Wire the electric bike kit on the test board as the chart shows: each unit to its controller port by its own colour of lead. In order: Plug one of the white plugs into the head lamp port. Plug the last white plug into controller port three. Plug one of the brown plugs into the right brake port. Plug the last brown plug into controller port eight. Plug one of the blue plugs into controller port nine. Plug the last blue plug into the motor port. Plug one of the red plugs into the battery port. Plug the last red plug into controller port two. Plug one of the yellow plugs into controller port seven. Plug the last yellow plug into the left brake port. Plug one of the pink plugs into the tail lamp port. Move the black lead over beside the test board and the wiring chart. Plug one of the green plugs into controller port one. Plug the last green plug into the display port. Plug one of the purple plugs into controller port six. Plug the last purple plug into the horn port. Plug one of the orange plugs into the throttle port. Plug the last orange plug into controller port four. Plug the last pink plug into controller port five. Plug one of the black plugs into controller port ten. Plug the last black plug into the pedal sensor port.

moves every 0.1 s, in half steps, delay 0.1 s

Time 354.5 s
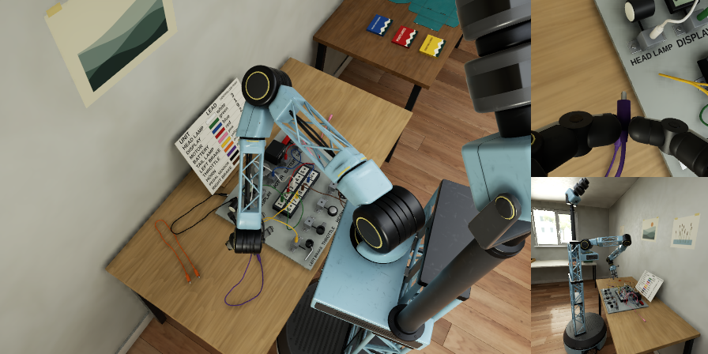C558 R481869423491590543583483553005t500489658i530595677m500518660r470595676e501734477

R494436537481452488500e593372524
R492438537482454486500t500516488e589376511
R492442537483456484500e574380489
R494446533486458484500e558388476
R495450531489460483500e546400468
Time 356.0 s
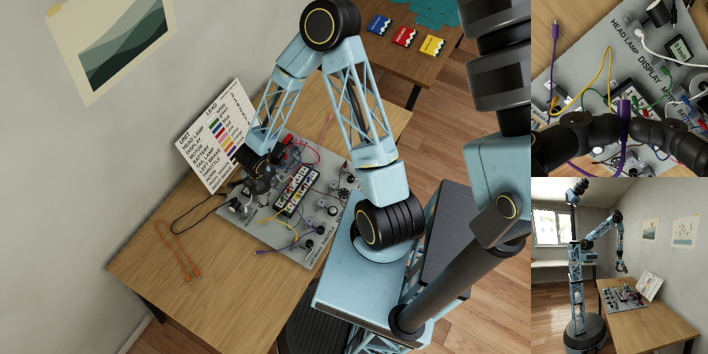C558 R498842452510599513468490594005t500489658i530595677m500518660r470595676e538671468

R553524532512438472500e464520499
R549536519516438474500e447536502
R547544509519438476500e434548506
R548548503523438478500e426564511
R545550501525438482500e424582517
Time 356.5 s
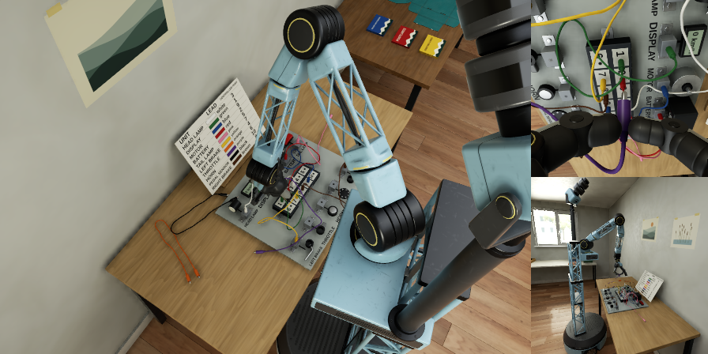C558 R512850459518592533420494560005t500489658i530595677m500518660r470595676e529677468

R544552498525436486500e423600518
R544552498526438489500e424614521
R536546496524448492500e432614518
R518528496514470498500
hold
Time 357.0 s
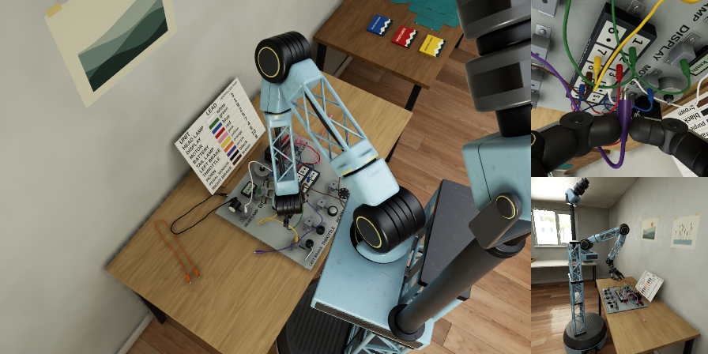C558 R523863460504582558401497512005t500490658i530595677m500518660r470595677e511702474

R501500498502498501500t500515489i500499500m500477487r500499500
Rt500512491i500498500m500482490r500498501
Rt500509494i500497501m500488494r500497501
Rt500508494m500489495
Ri500501500r500499500
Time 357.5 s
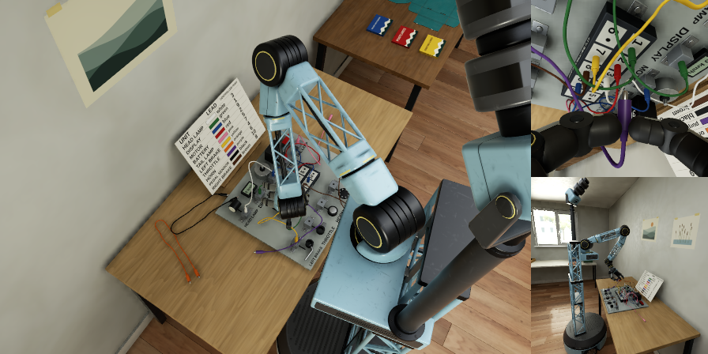C558 R523863460503581559401496509005t500490658i530592677m500518660r470593677e509706474

Rr500501499
R503504499503498499500
R511514501510494498500
R518524500519488499500
R525532500523482499500t500508494i500501499m500486492r500502500e421606474
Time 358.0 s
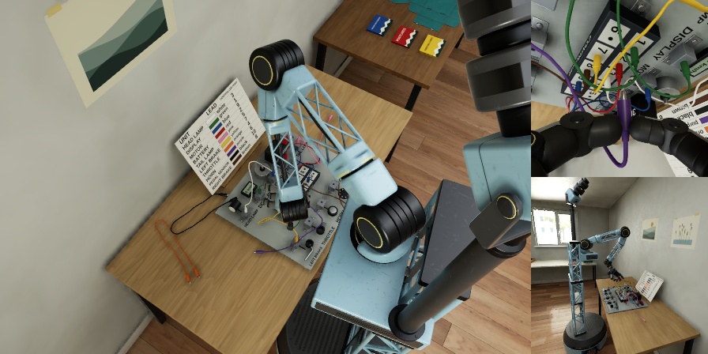C558 R524865460501578562400497506005t500490658i530594677m500518661r470593677e507709474

R530536500525478500500t500510493m500483490e401624448
R528540499522472500500t500511493m500480488e410634444
R523548499518464500500t500513492m500478486
R521552502511462501500t500514490m500475483
R515544501506464501500t500515490m500474483e460606459
